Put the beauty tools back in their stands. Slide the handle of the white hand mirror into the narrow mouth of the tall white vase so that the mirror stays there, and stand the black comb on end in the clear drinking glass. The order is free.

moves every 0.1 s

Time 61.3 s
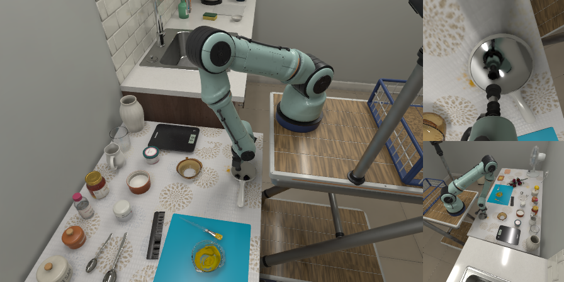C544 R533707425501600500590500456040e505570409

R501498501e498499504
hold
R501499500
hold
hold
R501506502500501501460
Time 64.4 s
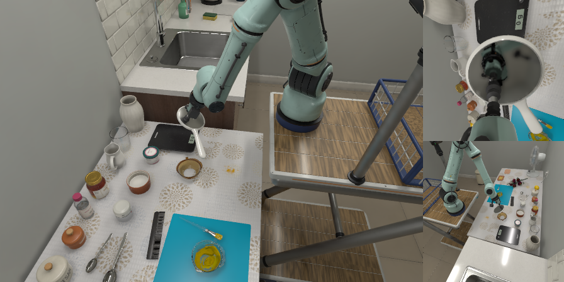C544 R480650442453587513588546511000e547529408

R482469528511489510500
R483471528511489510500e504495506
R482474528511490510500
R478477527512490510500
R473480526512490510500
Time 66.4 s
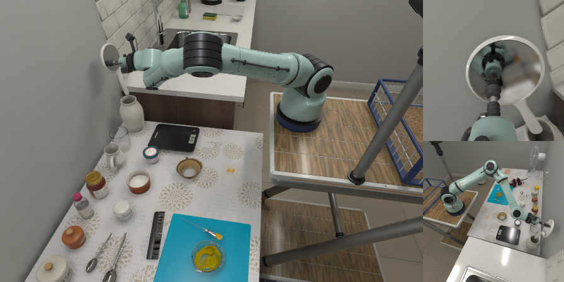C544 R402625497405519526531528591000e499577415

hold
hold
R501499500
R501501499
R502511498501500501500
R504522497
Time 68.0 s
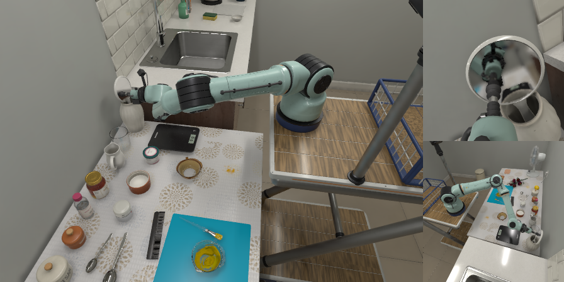C544 R407662495405517527531528591000e494606412

R502504500
hold
hold
R501500500500500500530
hold
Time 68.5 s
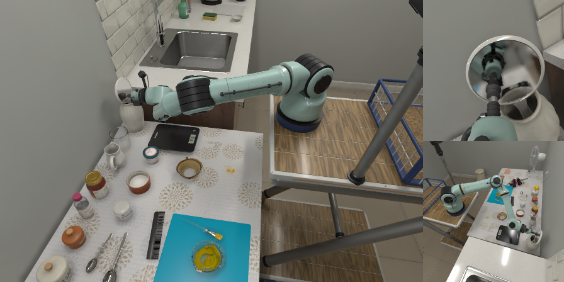C544 R407663495405517527531527591000e494607412

hold
hold
R501498500
hold
R505496499
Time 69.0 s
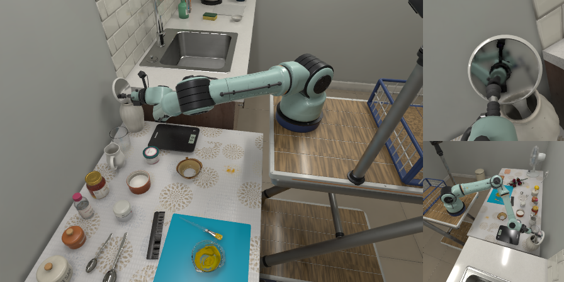C544 R407663495405517527531527591040e494607412

R514492496
R524487489498500499500
R533485480494500497500
R535490470489501494500
R529498460482502490500
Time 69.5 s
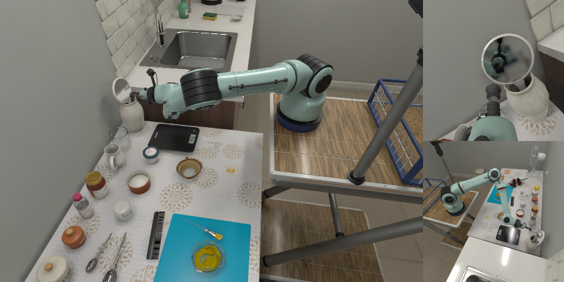C544 R421658486406524526533534588040e499594403

R522505454478503488500
R518509452477504487500
R516510451477505485500
R515510451477506485500
R515510451477507485500
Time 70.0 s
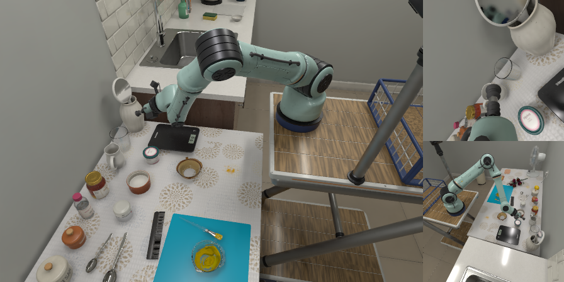C544 R430664459418556516552558563040e511568401

R515510452478507484500
R515509452479508484500
R516509451480510484500
R516510450481511483500
R516511450481512484500
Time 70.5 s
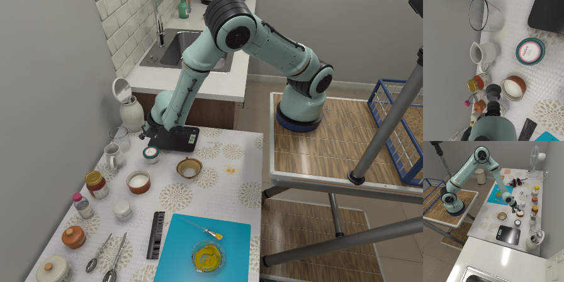C544 R438670431441581501578557527040e516553408

R516510451483513485500
R515510450484513486500
R516511449486514488500
R516511450487515489500
R516513450489515489500
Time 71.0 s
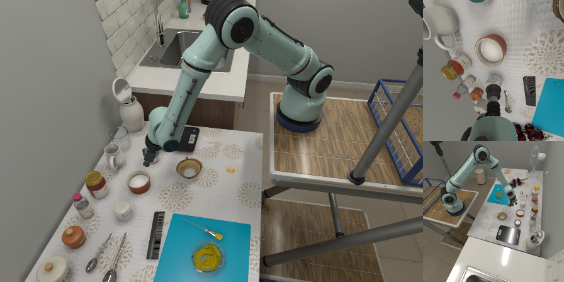C544 R447677403461591489592538489040e517553408

R515518453492516489500
R513526458495518488500
R511535465498519486500e500537464
R510541471501518483500e497546465
R508544476503518482500
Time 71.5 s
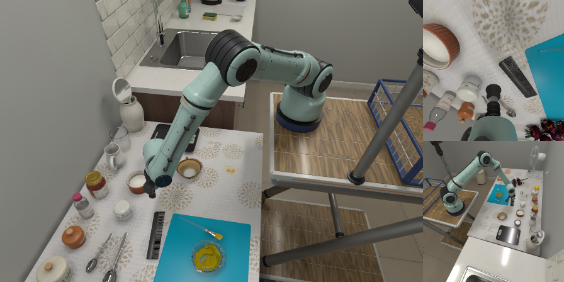C544 R453694381482598492588513455040e517570390

R506541483505516485500
R505531489505511489500
R504518494503507493500
R501507499501503497500
R500500500
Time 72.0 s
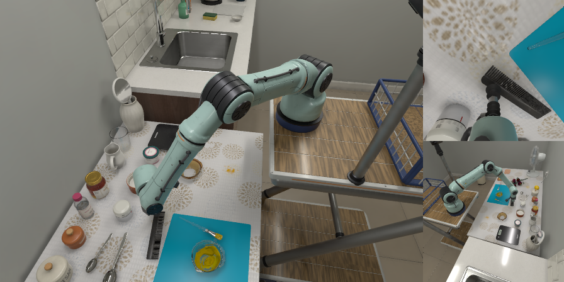C544 R455709375500600500579500439040e515588383

hold
hold
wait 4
R501505501499500500460
R502511502
R502513501
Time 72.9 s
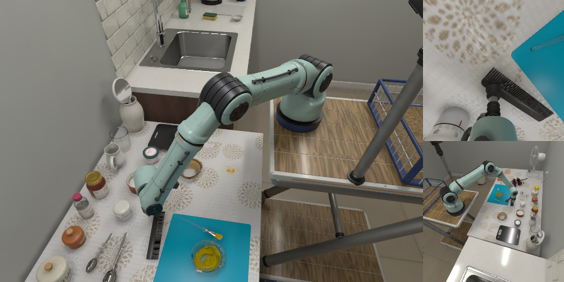C544 R455711375500600499580500439040e514590383

R501510500
R501506500
R501503501
R501502500
hold
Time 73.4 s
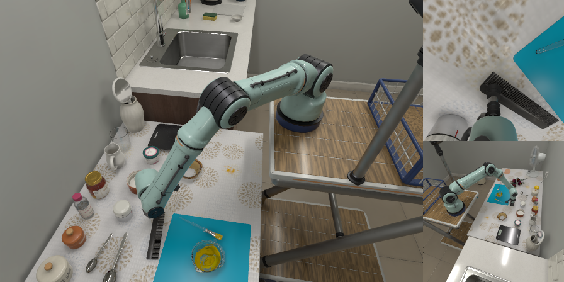C544 R455714375500600500580500439000e513592383

hold
R501487501
R500471503500498501500
R496458508501494506500
R492452513502490510500
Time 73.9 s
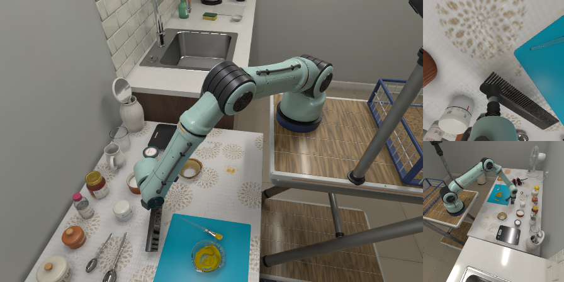C544 R454701378494600500583505445000e516583384

R489452518503487513500
R487454522504485516500
R485455524505484517500
R484457526507483517500
R483460529508484517500
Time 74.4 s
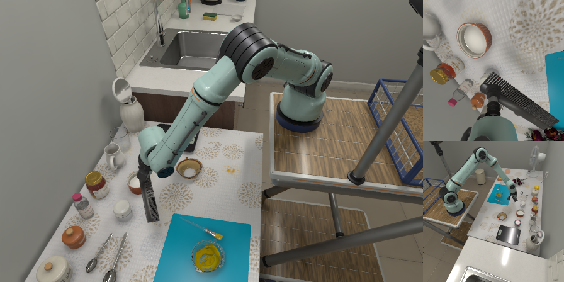C544 R445676391464593503590536474000e525562387

R482462530509484517500
R480464532510484517500
R479466534511485518500
R477469536511486518500
R477473537512487517500
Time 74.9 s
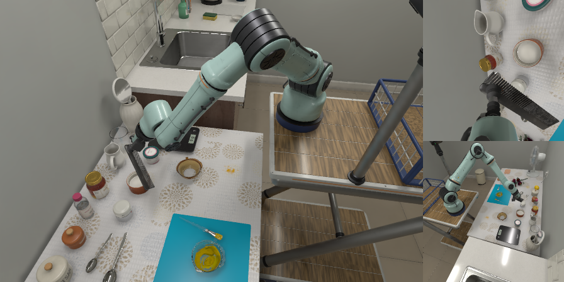C544 R433657410435576506576565509000e531555387

R476478540513488516500e493510497
R475481542514489516500e488515499
R473484543515490517500
R473486542515490517500
R473488543515491516500
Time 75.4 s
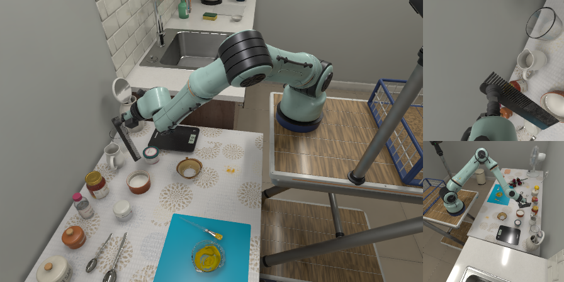C544 R419648434414550508548576543000e524565386

R473491544516492516500
R473495544517493516500
R473497544517495517500
R474500544517496516500
R476502541517497515500
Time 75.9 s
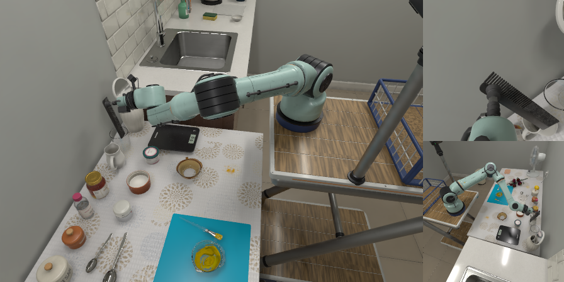C544 R404646458403520509521567572000e508592389

R481503533513498512500
R486504523509499509500
R493502512505499505500
hold
hold
hold
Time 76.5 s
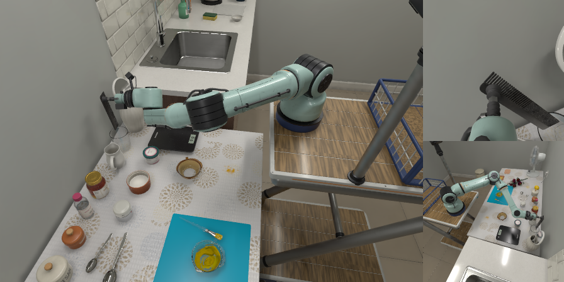C544 R398648466401509509512559580000e502608395

R499510499
R497521498499501500500
R496528499
R495531501
R495532501
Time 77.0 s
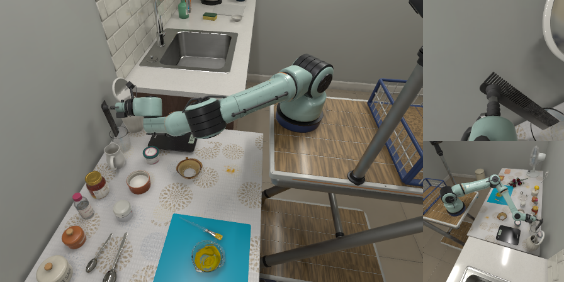C544 R396660466401509509513560579000e501617397

R496531500
R497524500
R498517501
R498512501
R499508500
